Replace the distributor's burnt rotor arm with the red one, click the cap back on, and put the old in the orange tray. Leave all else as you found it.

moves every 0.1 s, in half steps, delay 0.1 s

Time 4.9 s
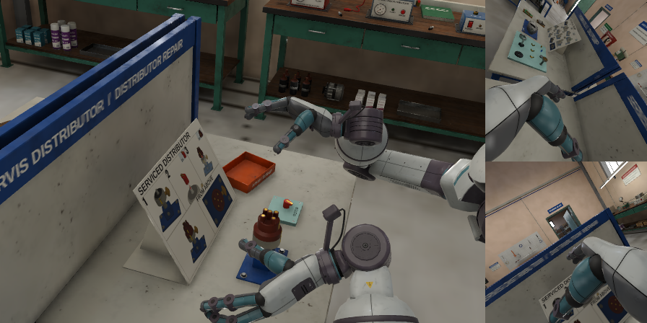C532 R526655538415532459451477584119t521486652i530630654m506630655e618719618 L508671426420531552541466585119t521513652i530370654m506370654e582714334

hold
B500500494
B500500480
B500500465
B500500459
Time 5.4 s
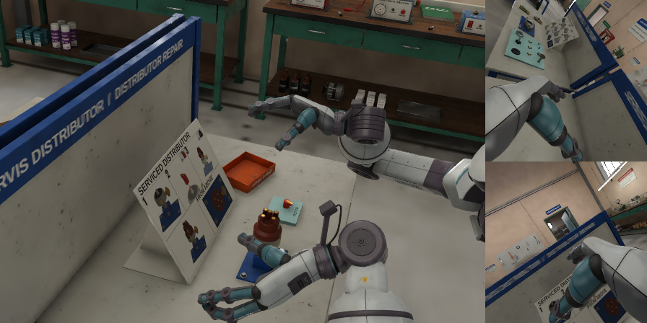C532 R529655544413532463455477586119t521486652i530630654m506630655e621719619 L507672433422531555545466583119t521513652i530370654m506370654e579714336

B500500467
B500500485
hold
hold
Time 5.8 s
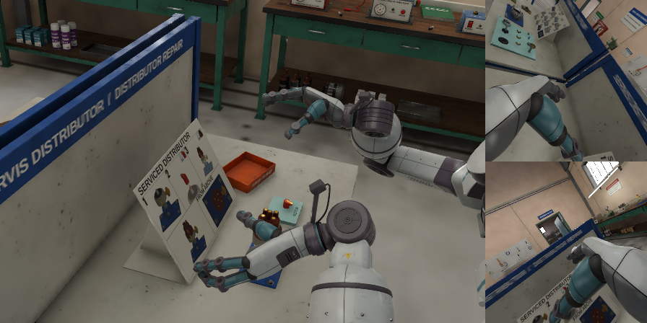C532 R536655557410532469461477589119t521486652i530630654m506630655e636719626 L505671449427531560551467579119t521514652i530370654m506370654e567714348

hold
hold
hold
hold
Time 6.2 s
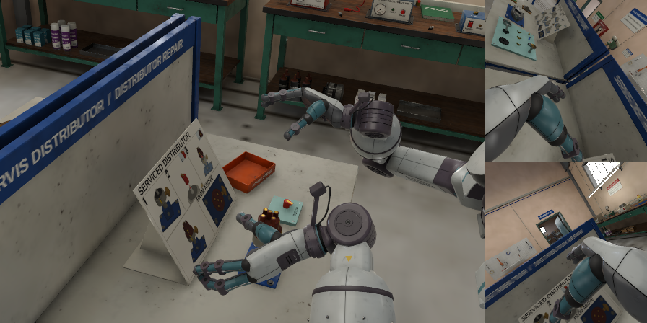C532 R536655556410532469461477589119t521486652i530630654m506630655e636719625 L505671448426531560551466579119t521514652i530370654m506370654e568714347

hold
hold
Li499500500m500508500
Li496500500m500532494
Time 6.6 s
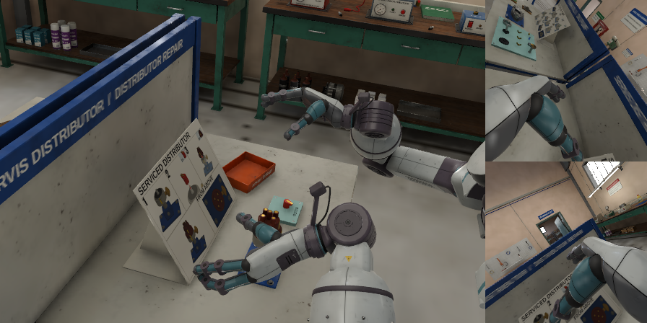C532 R536655556410532469461477589119t521486652i530630654m506630655e636719625 L505671448426531560551466579119t521514652i530370654m506370654e568714347

Li493500499m501561471
Li493500499m502562446
Lm502536453
Lm501512475
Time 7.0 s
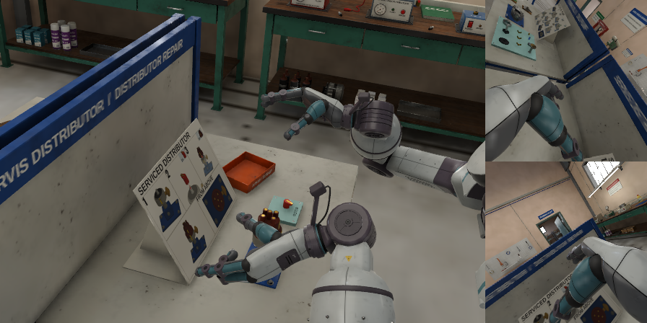C532 R536655556410532469461477589119t521486652i530630654m506630655e636719625 L505671448426531560551466579088t521514652i522371653m507440612e568714347

Lm501503491
Lm501501494
hold
Ri499500500m500497500
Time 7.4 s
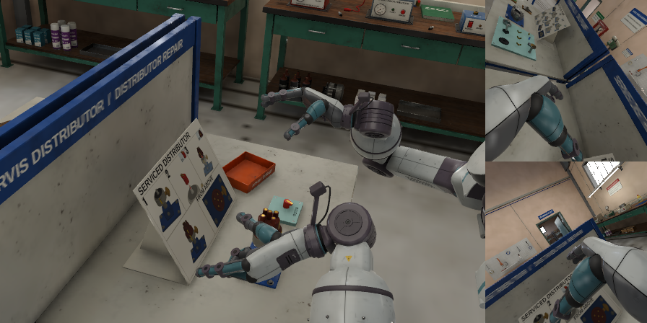C532 R536655556410532469461477589119t521486652i530630654m506630655e636719625 L505671448426531560551466579085t521514652i521371653m509446595e568714347

Ri497500500m500476497
Ri494500500m501442479
Ri493500499m502434450
Rm502456446
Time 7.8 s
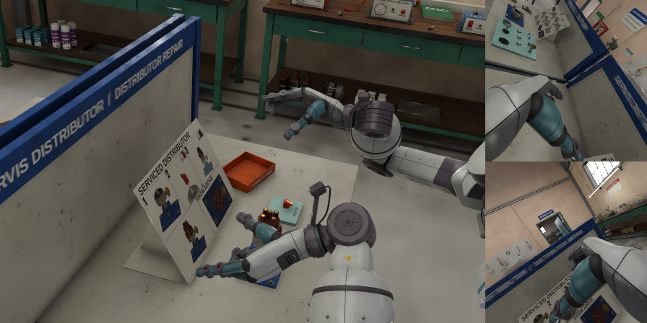C532 R536655556410532469461477589100t521486652i525629653m506583641e636719625 L505671448426531560551466579085t521514652i521371653m509446594e568714347

Rm502484464
hold
Rm500499496
hold
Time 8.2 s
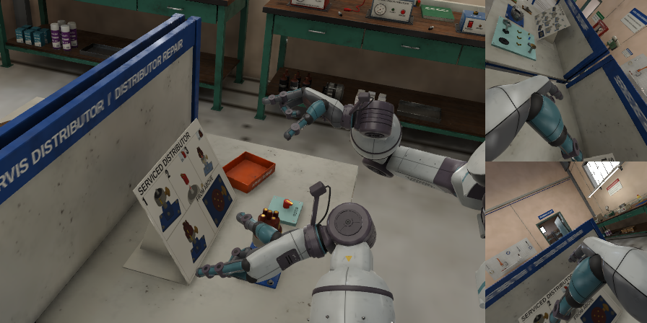C532 R536655556410532469461477589083t521486652i522626654m509554594e636719625 L505671448426531560551466579085t521514652i521371653m509446594e568714347

Rt500501501i500498501m500500499 L502500502t500498501i500508502
Rt500505501i500494500 L506502510498502498500t500495501i500512502
Rt500508501i500492500 L514504522494506498500t500492501i500513501
Rt500510501i500491500 L527510544488510496500t500490501i500511500
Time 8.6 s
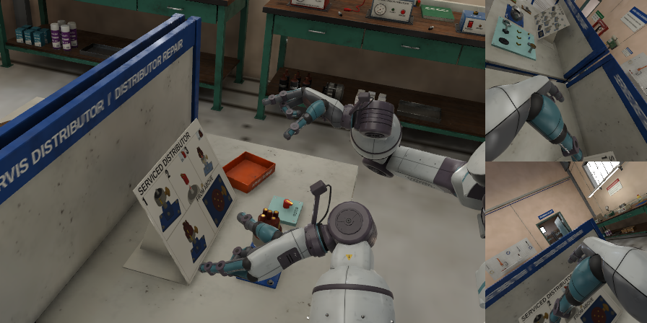C532 R536655556410532469461477589078t522489652i522620655m508554593e636719625 L506672449427532561552467579078t521511652i521381655m509446594e567714348

Rt500511501i500491500 L539514563482514494500t500489501i500505500e461492545
Rt500507499i500490500 L545516577480518494500i500505500e457488555
Rt500505499i500490500 L549516581478520494500i500505500e455484561
Rt500507499i500495500 L551516583478522494500t500498498e455458549
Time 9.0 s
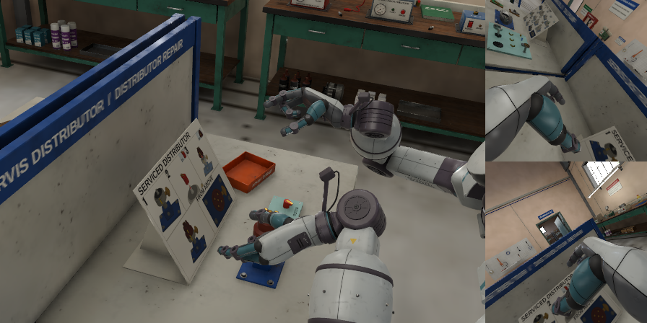C532 R536655556410532469461477589060t522501654i522608655m508554593e636719625 L515676463436543564559475577060t522498655i522390654m509446594e560712357

Rt500509500i500497500 L551518583478522494500t500494499e459430537
Rt500502500i500496500 L551516583478524494500t500499500i500504500m500500499e461420537
Rt500512500i501485499m500500497 L551516583476524496500t500489501i501513500m500500496e461424543
Rt499502500i499500500m500500499 L551520583476524496500t500498500i500499500m499500500e463434555
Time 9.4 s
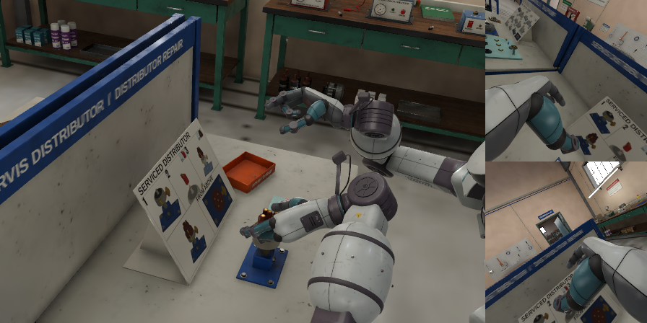C532 R536655556410532469461477589049t522508653i522601655m508554593e636719625 L527680482448556565571486569054t522495654i522395654m509445593e550700368

Rt500503500i500502500m500500501 L547520583478524496500t500498499m500500501e467440560
Ri499508500 L543526581478524496500m500500502e473428552
L537532575480524496500e481418540
L525536558482522498500e490448534
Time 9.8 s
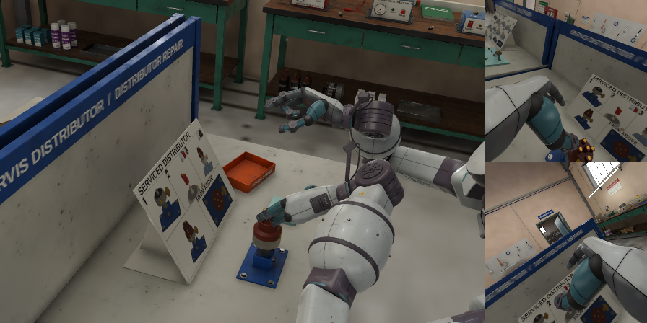C532 R536655556410532469461477589045t522513653i522602654m508554593e636719625 L537686500460568562581495558051t522491653i522393654m509446593e543685381

L515536544486518498500e492488530
L506528528492512498500e494504514
L500520514496508498500
L500508504498504500500
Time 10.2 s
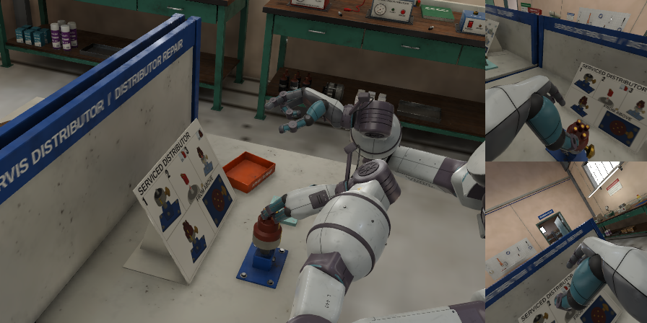C532 R536655556410532469461477589045t522513653i521603654m508554593e636719625 L541693508467574559587500549051t522491653i522393654m509446593e541679388

L500502500
hold
hold
hold
L496510506t500499500i500501500
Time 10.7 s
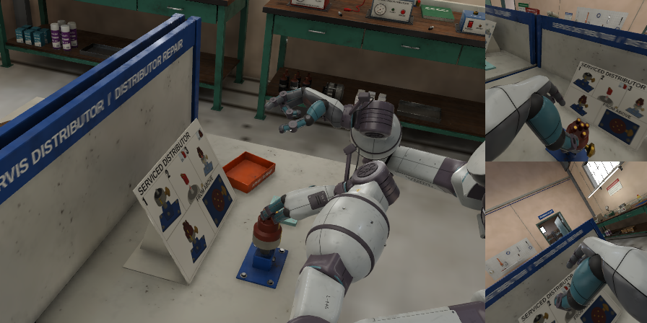C532 R536655556410532469461477589045t522513653i521603654m508554593e636719625 L541694508468574559588500548051t522491653i522393654m509446593e541679388

L494524514
L488546528
L479562536e496532526
L479566538e496530524
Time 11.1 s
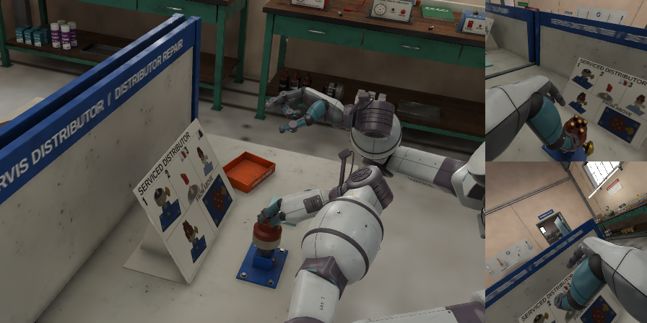C532 R536655556410532469461477589045t522513653i521603654m508554593e636719625 L538701513468574559588500548050t522490653i522394654m509446593e540683390

L484556534e496528522
L488540526
L490528520t500497500i500502500
L492516514t500494500i500506500
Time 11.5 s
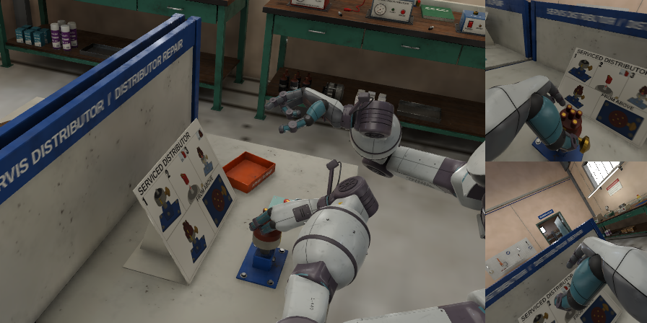C532 R536655556410532469461477589045t522513653i521603654m508554593e635719625 L535712520468574559588500548050t522490653i522394654m509446593e539689395

L496510508t500494500
L498504502t500495500i500505500
Lt500496500i500505500
Lt500496500i500505500
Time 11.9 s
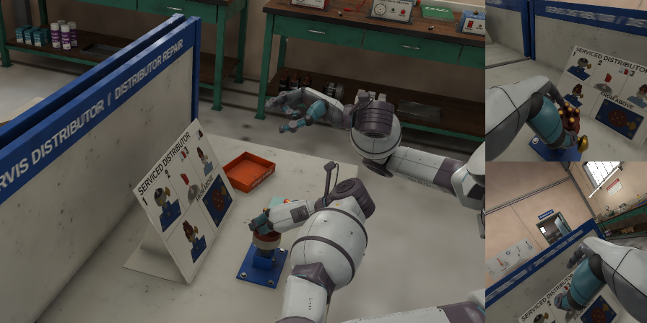C532 R536655556410532469461477589045t522513653i521603654m508554593e635719625 L534714521468574559588500548041t522484653i522400654m509445593e539691396

Lt500501500i500505500
Li500505500
Li500504500
Li500505500
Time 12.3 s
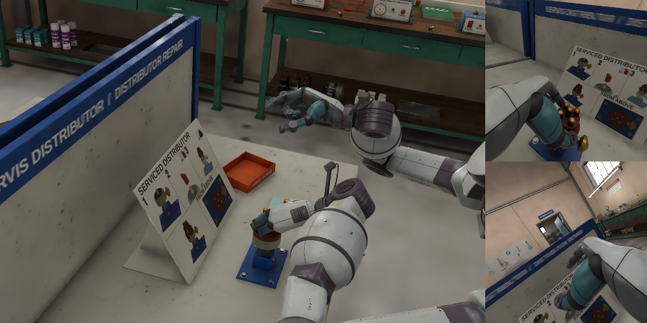C532 R536655556410532469461477589045t522513653i521603654m508554593e635719625 L534714521468574559588500548038t522484653i522407654m509446593e539691396

hold
Lt500494500i501505499
Lt501480498i503517497m500500497
Lt502468494i505529492m500501496
Lt502465492i505533490
Lt502464492i505534490m500500496
L500496500i505535489m500500496
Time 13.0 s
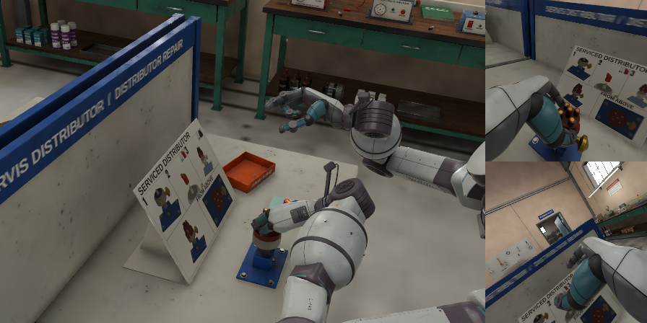C532 R536655556410532469461477589045t522513653i521603654m508554593e635719625 L534714521468574559588500548032t522481653i523410654m509446589e539691396

L500488500t503464492m500500496
L500476500m500500496
L500460500e498474502
L500456496500498500500m500500496e498468502
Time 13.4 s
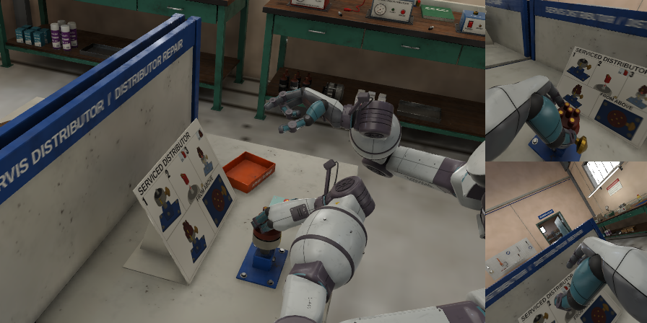C532 R535655556410532469461477589045t522513653i521603654m508554593e635719625 L534712521468574559588500548032t521481653i522411654m509446584e539690397

L498448490e500468500
L492448472500494500500e502472482
L485454450500492500500m500498498e509476462
L479470424500490500500e517488432
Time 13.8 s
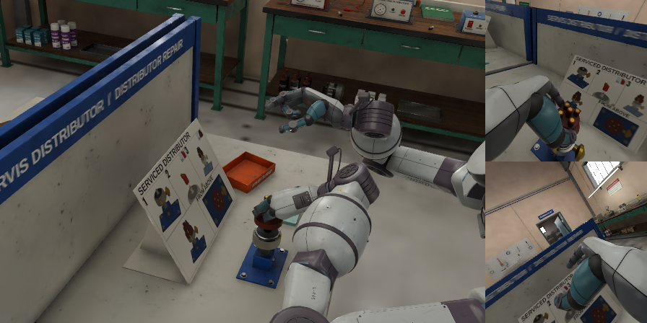C532 R536655557410532469461477589045t522513653i521603654m508554593e636719625 L533701518466574558586500550032t521481653i522411654m509446580e539683395

L475488408500488500500e525496414
L473500400500486500500e531500404
L472508398500486500500e539504403
L471510400500486500500e543508403
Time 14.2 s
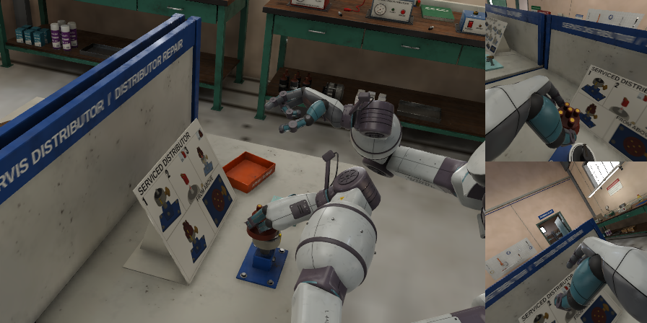C532 R536655556410532469461477589045t522513653i521603654m508554593e636719625 L528697499461574555582500558033t521481653i522411654m509444579e544682378

L471508400498488500500e549506407
L475508406498488498500e549504415
L477506418500488500500e547498425
L485506444500492500500e535500447
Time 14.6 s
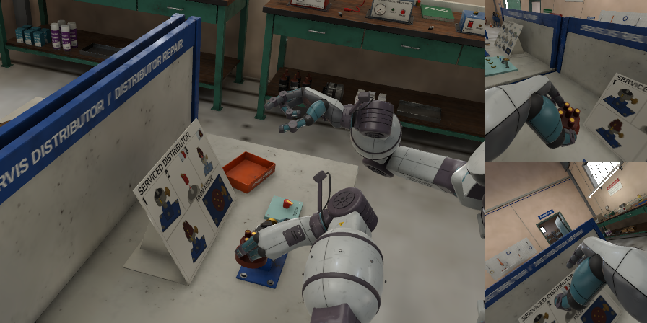C532 R536655556410532469461477589045t522513653i521603654m508554593e636719625 L521699477456574551576500565033t521481653i522411654m509444579e554683357

L490504468498496500500
L496502486
L498500496500498500500
L500500500t505464492i506534490
